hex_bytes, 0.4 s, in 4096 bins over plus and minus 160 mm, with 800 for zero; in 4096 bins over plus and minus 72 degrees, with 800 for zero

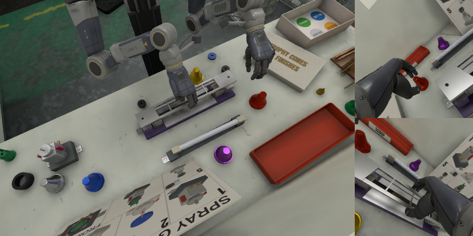R 4 601 349, 1 100 -1, 46 -1 -89, 56, tips 15 12 124, 23 83 125, 6 83 125, -10 40 59, -21 39 54. L 250 559 423, 8 97 -25, -29 26 92, 30, tips 15 -25 124, 24 -69 125, 6 -70 125, -10 -40 66, -21 -39 60. Base. Camera 697, -5 92 40, 100 5 0

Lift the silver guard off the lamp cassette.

8087FC76280080080091B8008008008008008008008008008028077EF7FB80E7EB800800800800800800AFB800800800800800800800800800800800800800800800800800800
